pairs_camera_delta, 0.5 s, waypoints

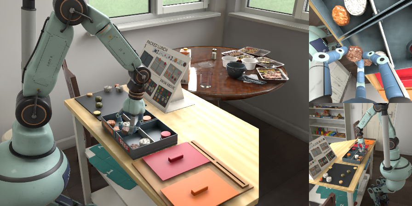R -101 113 1270, -17 91 38, 89 31 -34, 30, tips 0 -43 147, 11 7 148, -11 7 147. Base. Camera 752, 0 -89 -45

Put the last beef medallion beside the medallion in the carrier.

position x=+0 y=+12 z=+5 rotation rx=-0.2 ry=+0.0 rz=-0.2 grip=-15 thumb thumb_x=+0 thumb_y=+9 thumb_z=-1 index index_x=-7 index_y=-5 index_z=-4 middle middle_x=+7 middle_y=-5 middle_z=-4 | base forward=+0 left=+0 turn_left=+0.0
